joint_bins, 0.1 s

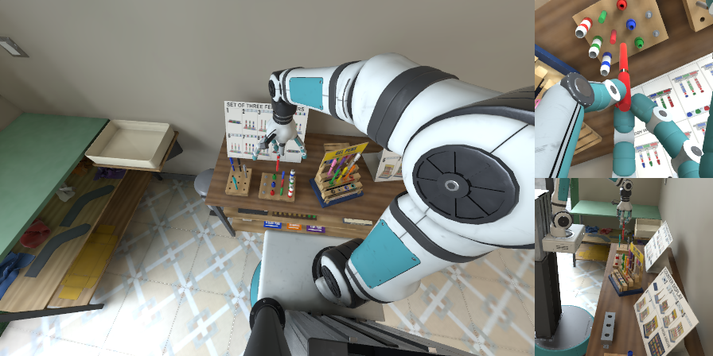R joints -27 2 116 0 61 18, 443 195 322, 1 1 -100, 99 15 1, 7, tips 0 -11 146, 89 -29 145, 7 10 146, -7 9 146, -89 -29 145. Torso joints 693. Base. Camera 9 195 844, 51 5 -86, 10 -99 0

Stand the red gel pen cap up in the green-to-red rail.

140 122 132 128 129 114 0 128 128 128 128 128 128 128 128 128 128 128 128 128 128 128 128 128 128 128
